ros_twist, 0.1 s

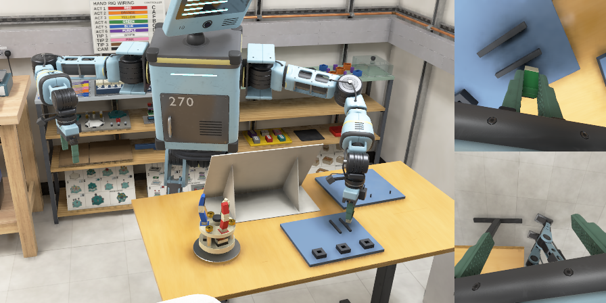R 304 -431 225, 0 -1 -100, -81 -58 1, 110. L 367 585 53, 1 1 -100, -92 39 -1, 19. Base. Camera 1931 187 1074, -89 -3 -45, -4 100 2

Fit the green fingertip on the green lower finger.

right_twist: {linear: {x: 0.000, y: 0.000, z: 0.000}, angular: {x: 0.00, y: 0.00, z: 0.00}}
right_gripper: {position: 0.110}
left_twist: {linear: {x: 0.052, y: -0.123, z: 0.139}, angular: {x: 0.00, y: 0.00, z: -0.52}}
left_gripper: {position: 0.010}
cmd_vel: {linear: {x: 0.000, y: 0.000}, angular: {z: 0.00}}
